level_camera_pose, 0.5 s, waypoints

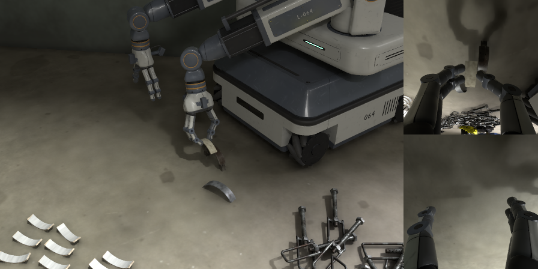R -217 758 1421, 0 100 0, 55 0 -84, 126, tips 0 -75 146, 12 74 147, -12 74 147. L -18 803 1167, 12 95 -28, 86 4 50, 19, tips 0 18 145, 12 -18 146, -12 -18 146. Camera 891, -2 56 83, 100 3 0
R446689605500600500555500416126t500500500i500500500m500500500 L496701542512595472586504550019t500500500i500500500m500500500

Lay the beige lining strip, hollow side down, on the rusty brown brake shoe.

L498702544511595472586504551004t500497499i500503499m500502500
